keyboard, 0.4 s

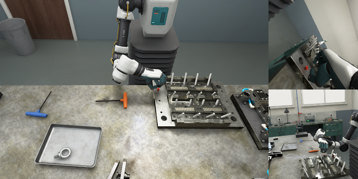R 161 633 576, 43 85 -32, 90 -37 23, 9, tips 18 30 107, 18 64 108, 7 43 73, -10 41 63, -22 40 58. Camera 686, 3 75 66, 100 -5 0

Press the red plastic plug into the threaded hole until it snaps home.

> a3 r5 w3 i9 e11 j5 middle 0 0 1 ring 0 0 2 little 0 -1 1
